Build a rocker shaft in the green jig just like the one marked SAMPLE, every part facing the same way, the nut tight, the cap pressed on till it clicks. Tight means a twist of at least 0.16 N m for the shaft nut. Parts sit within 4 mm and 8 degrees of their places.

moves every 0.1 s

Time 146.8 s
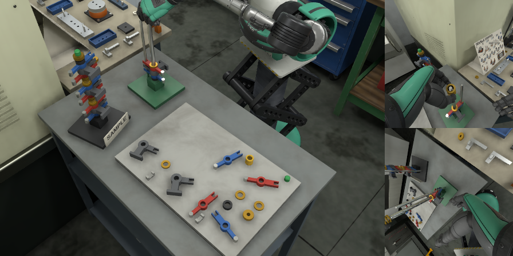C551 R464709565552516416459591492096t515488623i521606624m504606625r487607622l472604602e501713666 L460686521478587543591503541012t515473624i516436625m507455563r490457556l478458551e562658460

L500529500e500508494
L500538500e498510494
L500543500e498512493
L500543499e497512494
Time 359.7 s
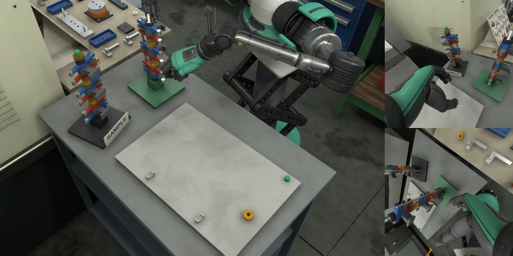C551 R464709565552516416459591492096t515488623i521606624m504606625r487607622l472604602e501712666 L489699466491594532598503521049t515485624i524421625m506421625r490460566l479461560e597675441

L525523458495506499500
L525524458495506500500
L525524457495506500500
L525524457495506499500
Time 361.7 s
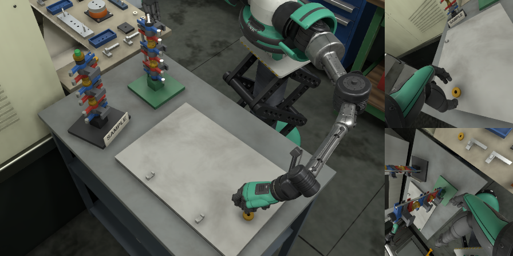C551 R464709565552516416459591492096t515488623i521606624m504606625r487607622l472604602e501712666 L539747380500600501597500477050t515485624i523421625m506421625r490460566l479461560e609694438

L505504492
hold
hold
hold
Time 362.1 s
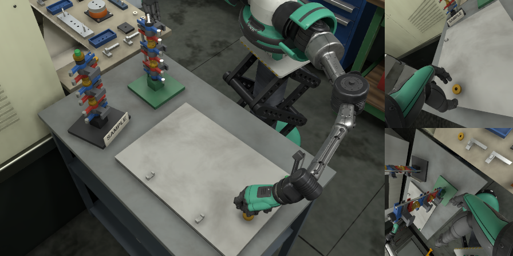C551 R464709565552516416459591492096t515488623i521606624m504606625r487607622l472604602e501712666 L540748378500600500597500476050t515485624i523421625m506421625r490460566l479461560e608695438

hold
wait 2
L495508501
L490517502
L490522502
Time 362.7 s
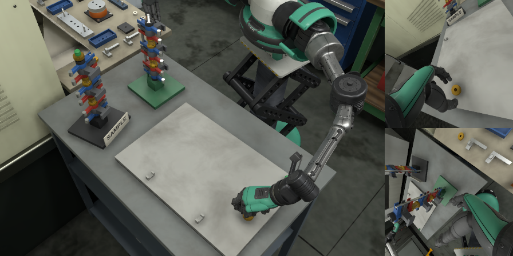C551 R464709565552516416459591492096t515488623i521606624m504606625r487607622l472604602e501712666 L538751378500600500597500476050t515485624i523421625m506421625r490460566l479461560e606696438

L494520501
L498518501
L499515501500500500500
L500509500
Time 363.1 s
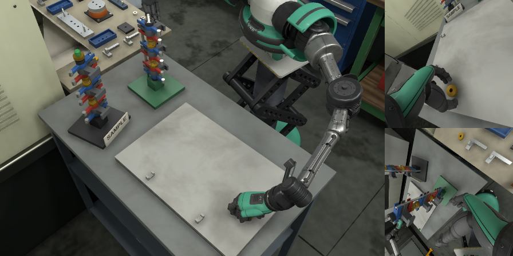C551 R464709565552516416459591492096t515488623i521606624m504606625r487607622l472604602e501712666 L536759379500600500597500476050t515485624i523421625m506421625r490460566l479461560e604698437

hold
hold
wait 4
Lt500494500i500505500m500505500
hold
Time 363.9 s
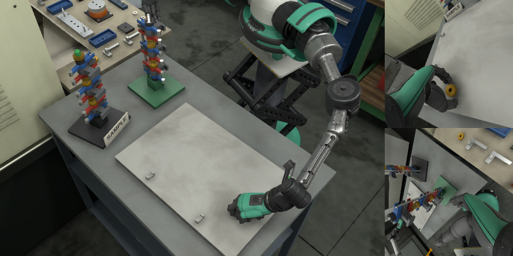C551 R464709565552516416459591492096t515488623i521606624m504606625r487607622l472604602e501712666 L536760379500600500597500476049t515485624i523421625m506421625r490460566l479461560e604698437

Li500505500m500505500
Lt500496500i500505500m500505500
Lt500496500i500505500m500505500
Lt500496500i500505500m500505500
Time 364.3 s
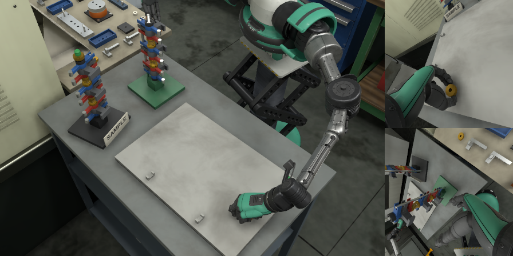C551 R464709565552516416459591492096t515488623i521606624m504606625r487607622l472604602e501712666 L536760379500600500597500476034t515478625i523429625m506429625r490460566l479461560e604698437

Lt500496500i500505500m500505500
Lt500501500i500505500m500505500
Li500502500m500505500
Lt500495499m500501499
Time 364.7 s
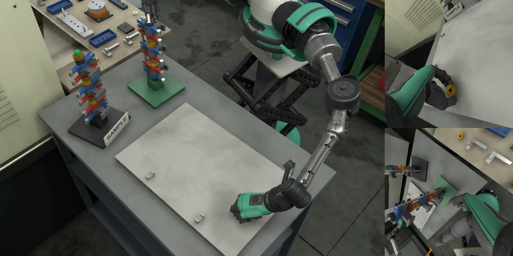C551 R464709565552516416459591492096t515488623i521606624m504606625r487607622l472604602e501712666 L536760379500600500597500476030t515479625i524434626m506434626r490460566l479461560e604698437

Lt501487498i500503499m500501499r500500498l500500498
Lt501482496i499505498m500503498r500500497l501500497
Li499507498m500506498r500500497
Li499508498m500508497r500500497l501499497
Li499509498r500500497
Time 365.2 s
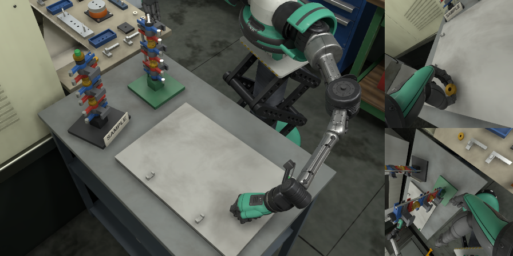C551 R464709565552516416459591492096t515488623i521606624m504606625r487607622l472604602e501712666 L536760379500600500597500476027t515474624i524433625m506433625r490460563l479461557e604698437

Lr500500497l500500498
Lr500500497l500500498
hold
Lr500499497l500499498
hold
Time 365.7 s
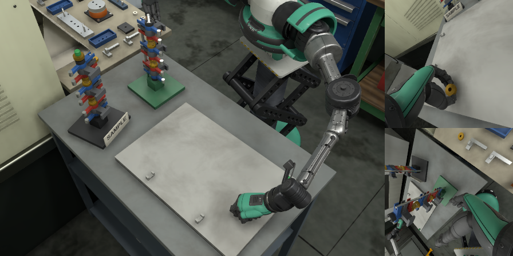C551 R464709565552516416459591492096t515488623i521606624m504606625r487607622l472604602e501712666 L536760379500600500597500476027t515475624i524433625m507433625r490459558l479460553e604698437

hold
Lr500499499l500499498
L500493500
L500482500
L498472505t502485497r499499499
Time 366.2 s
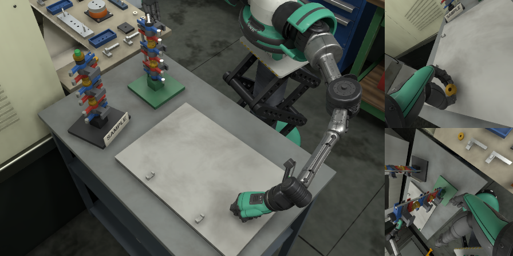C551 R464709565552516416459591492096t515488623i521606624m504606625r487607622l472604602e501712666 L536757378500600500597500476027t515475624i524433625m507433625r490458557l478459551e605697438

L494466514
L488466525e519487503
L482468535e519490504
L479470541500499500500
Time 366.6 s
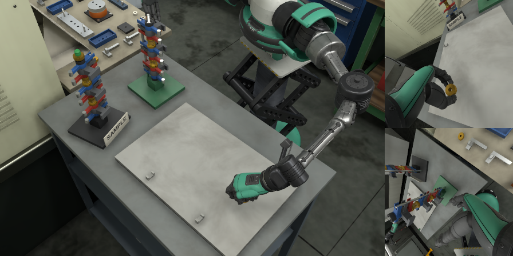C551 R464709565552516416459591492096t515488623i521606624m504606625r487607622l472604602e501712666 L532743388500600500597499476027t515475625i524434625m507433625r490458556l478459551e612693439

L478470543
L478470544
L478471544501500500500
L478471543
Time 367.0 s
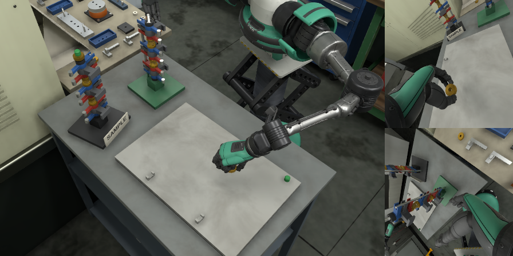C551 R464709565552516416459591492096t515488623i521606624m504606625r487607622l472604602e501712666 L522731406501600499597499477027t516475625i524434625m507433625r490458556l478459551e616692440

L478471543
L478471544
L478471544501499500500e491488500
L478471544e488486499
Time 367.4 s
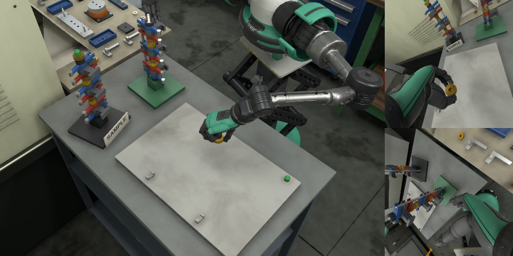C551 R464709565552516416459591492096t515488623i521606624m504606625r487607622l472604602e501712666 L513719424501600500597499478026t516475625i524434625m507433625r490458556l478459551e614689440

L479470543e486486499
L479471543e484483500
L478470543e483481501
L478471543
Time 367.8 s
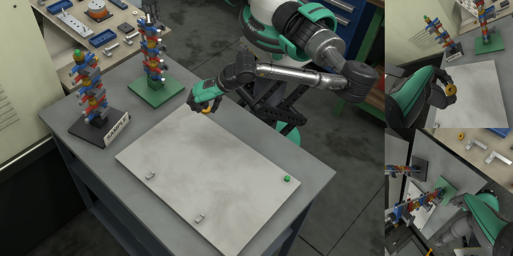C551 R464709565552516416459591492096t515488623i521606624m504606625r487607622l472604602e501712666 L504707442501600500598499478026t516475625i524434625m507433625r490458556l478459551e607682440

L478471543500499500500
L478470543
L479471544
L479471544
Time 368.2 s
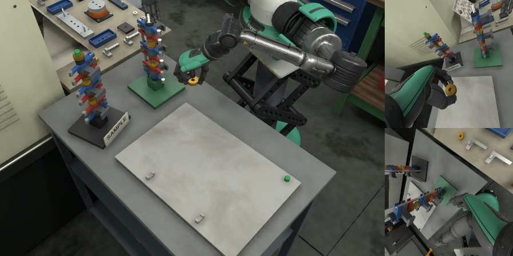C551 R464709565552516416459591492096t515488623i521606624m504606625r487607622l472604602e501712666 L495695460501600500598499479026t516475625i524434625m507433625r490458556l478459551e597674441

L478471543e473474512
L478471542500499501500e474472515
L479471543
L478472543
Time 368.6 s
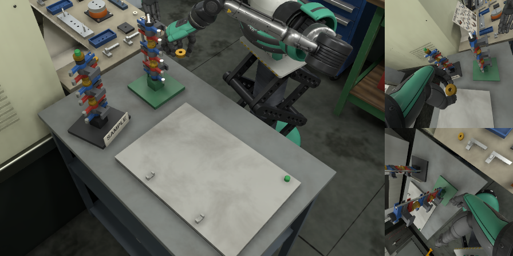C551 R464709565552516416459591492096t515488623i521606624m504606625r487607622l472604602e501712666 L486683478501600500598499480026t516475625i524434625m506433625r490458556l478459551e585663447

L477475543
L475479542e469479525
L473484541e469481527
L472490540e469486527
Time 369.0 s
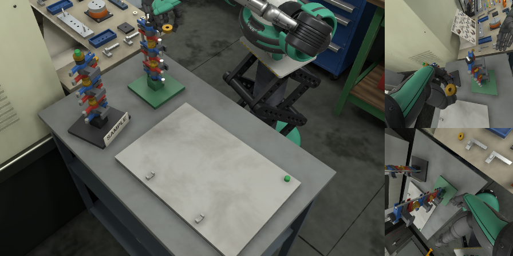C551 R464709565552516416459591492096t515488623i521606624m504606625r487607622l472604602e501712666 L476674496501600500598499480026t516475625i524434625m506433625r490458556l478459551e571654457

L471496538e469490527
L470500536500499500500t502485496m500506498r500499500
L470503534
L472504531
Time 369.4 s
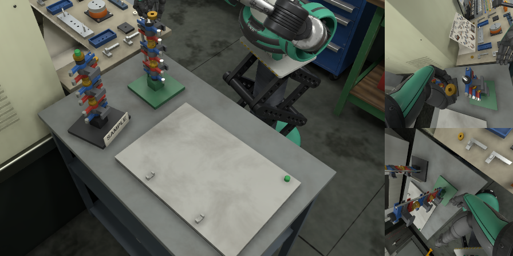C551 R464709565552516416459591492096t515488623i521606624m504606625r487607622l472604602e501712666 L463674512502600500598498481026t516475625i524434625m507433625r490457556l478459551e558651469

L477504526
L485502518
L493500508
L499499501
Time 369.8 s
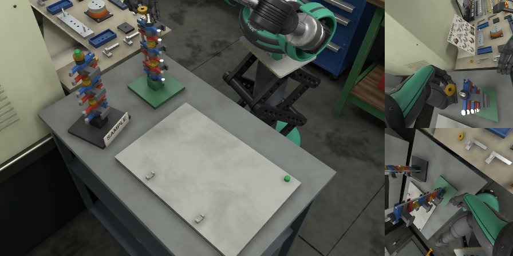C551 R464709565552516416459591492096t515488623i521606624m504606625r487607622l472604602e501712666 L456675520501600500598499481026t516475625i524434625m507433625r490457556l478459551e551652476

hold
hold
hold
hold
hold
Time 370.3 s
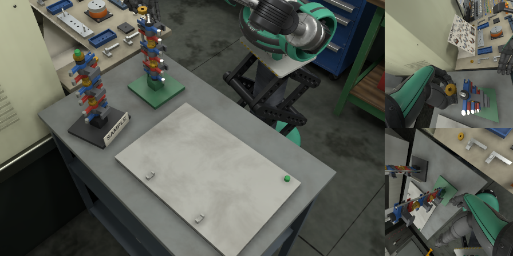C551 R464709565552516416459591492096t515488623i521606624m504606625r487607622l472604602e501712666 L456675519501600500598499481026t516475625i524434625m507433625r490457556l478459551e551652476

hold
L504501502500500501500e505495499
L508504505
L510504506
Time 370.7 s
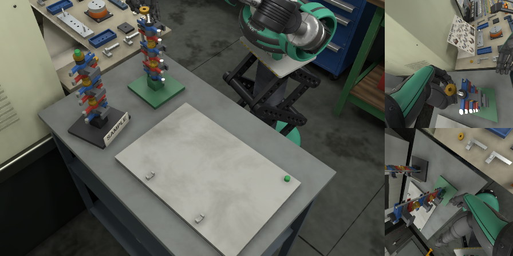C551 R464709565552516416459591492096t515488623i521606624m504606625r487607622l472604602e501712666 L458677521500600500598500481026t516475625i524434625m507433625r490457556l478459551e553651475

L508504506
L504504504
L502505501499500500500
L500506499
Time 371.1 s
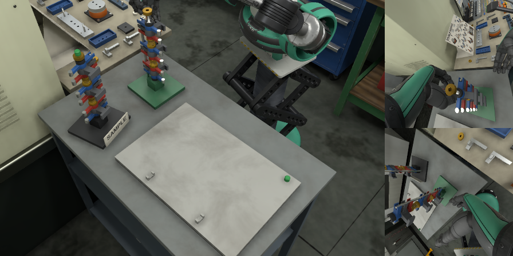C551 R464709565552516416459591492096t515488623i521606624m504606625r487607622l472604602e501712666 L459679522500600499598500481026t516475625i524434625m507433625r490457556l478459551e554651474

L500506500
L501508500t500485496
L501509500
L500509500
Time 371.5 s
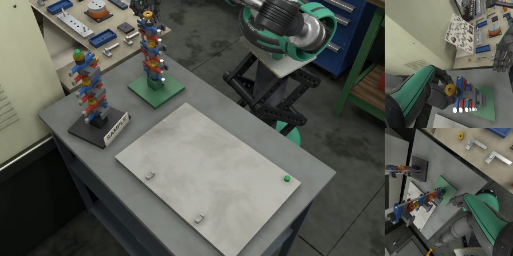C551 R464709565552516416459591492096t515488623i521606624m504606625r487607622l472604602e501712666 L459682522500600499598500481026t515475625i524434625m507433625r490457556l478459551e554652473

L500508500
L500505500
hold
hold
L501502500t502481494i498510497m499509497
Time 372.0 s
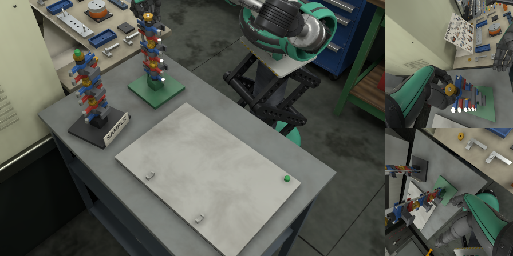C551 R464709565552516416459591492096t515488623i521606624m504606625r487607622l472604602e501712666 L459684522500600499598500481026t515474624i524434625m507433625r490457556l478459551e554652472

L503502500500505500500t502480494
L503502499500525500500i498511497e495516488
L502502498500546500500
L500502496501558500500
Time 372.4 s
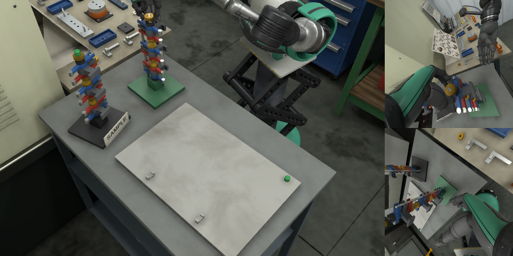C551 R464709565552516416459591492096t515488623i521606624m504606625r487607622l472604602e501712666 L460684522499600499581500441026t516474624i524434625m506433625r490457556l478459551e551658469

L498502497501559499500e465533514
L498502499501551499500
L499502501500542500500
L499501500500537500500
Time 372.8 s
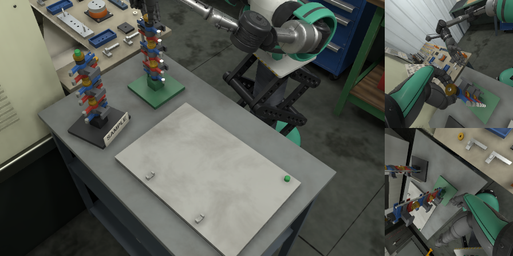C551 R464709565552516416459591492096t515488623i521606624m504606625r487607622l472604602e501712666 L460684521499600500532500405026t516474624i524434625m506433625r490457556l478459551e538669477

L499502500500528500500
L500502500500515500500
hold
Lt500480494
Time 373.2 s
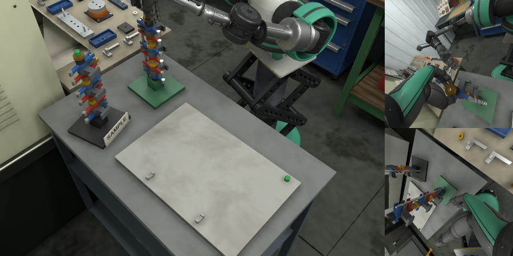C551 R464709565552516416459591492096t515488623i521606624m504606625r487607622l472604602e501712666 L460684521499600501506501400026t516474624i524434625m505433625r490457556l478459551e533669488

hold
L500501501t500490498i499506499m500505499
L500500504t501500500i500500501m500501500
L500499505500492500500t500501500i500499500m500499500
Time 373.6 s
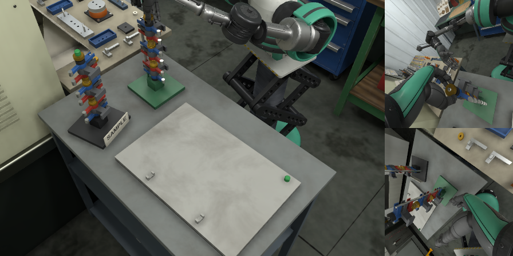C551 R464709565552516416459591492096t515488623i521606624m504606625r487607622l472604602e501712666 L460684522499600500507500400028t516476624i524433626m505433625r490457556l478459551e533669488

L500500503500478500500t500501500i500498500m500498500e516496466
L500500500500467500500t500501500i500498500m500497500
L501499500500459500500t500501500i500497500m500497500
L501499500500453500500t500505500i500495500m500495500r500502503l500501503e532480470
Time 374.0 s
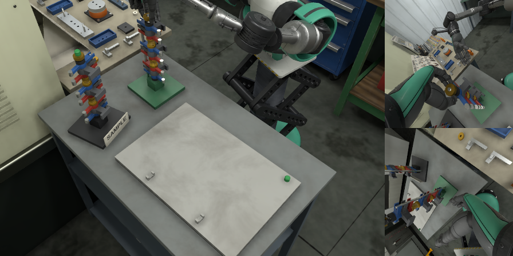C551 R464709564552516416459591492096t515488623i521606624m504606625r487607622l472604602e501712666 L459684522500600499554499416033t516478625i524430626m505430625r490457556l478459551e541667474

L501499501501448500500t500504500r500501503
L500499501501446501500t499502500i500497500m501497500r500502507l501502506
L500498500500447501500r500501505l501501504e524464509
L500498500499447500500r500500504l500500502
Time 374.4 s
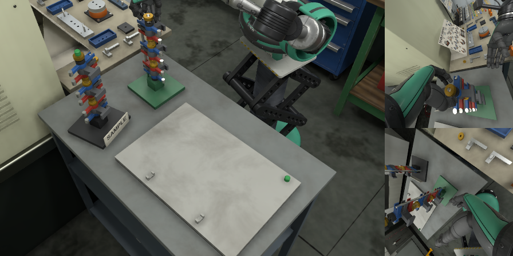C551 R464709565552516416459591492096t515488623i521606624m504606625r487607622l472604602e501712666 L460684522500600500595500468040t515481625i524426626m506426625r490459563l479461556e553654471

L500498500499446500500r500500502l500500502
L500499500499446500500r500500502e503472543
L499499500499446501500l501501502e493483545
L499499500499446500500
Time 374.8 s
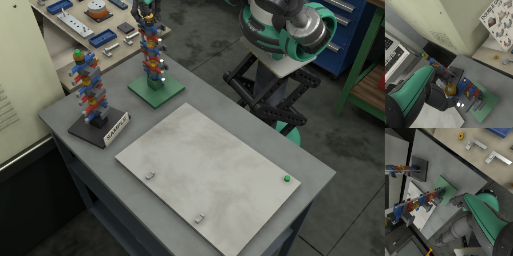C551 R464709565552516416459591492096t515488623i521606624m504606625r487607622l472604602e501712666 L460684522500600500586500551040t515481625i524426626m506426625r490459565l479461559e554643486

L499499500499446500500r500501501l500500501e472508543
L500498500498446500500l500500501e463523539
L501500500498459499500e468526529
L501501501499480499500
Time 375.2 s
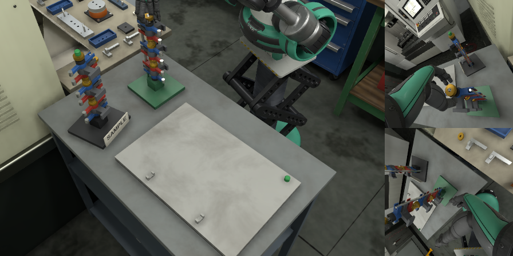C551 R464709565552516416459591492096t515488623i521606624m504606625r487607622l472604602e501712666 L459684522500600499538500593040t515481625i524426626m506426625r490460566l478461560e542650501

hold
L502499500
Lt500499500i500502500
Lt500494500i500507500m500505500
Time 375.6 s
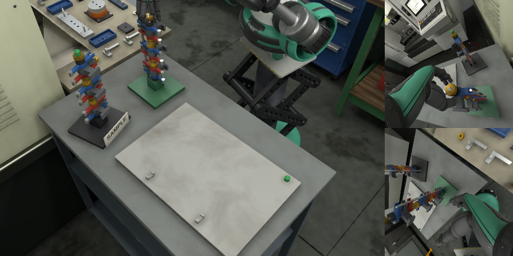C551 R464709565552516416459591492096t515488623i521606624m504606625r487607622l472604602e501712666 L460684522501600499536501593039t515480625i524427626m506426625r490460566l478461560e541651502

hold
Lt500495500i500507500m500505500
Lt500495500m500505500
Lt500500499i500502499m500505500
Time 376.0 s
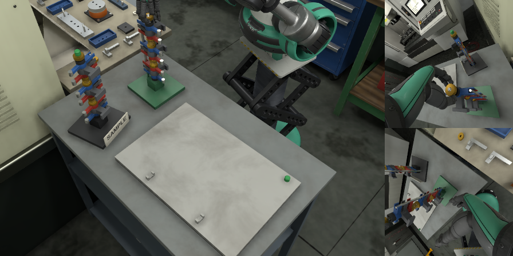C551 R464709565552516416459591492096t515488623i521606624m504606625r487607622l472604602e501712666 L460684522501600499537501593029t515476625i524433626m506432626r490460566l478461560e541651502

Lt500498499i499504499m500501500
Lt501490497i499507498m500503498r500500499l501499499
Lt501481495i499510497m500506497r500500497l501500497
Lt502477494i498512497m499508497l501500497
Lt502479495i498512497r500500497l501500497
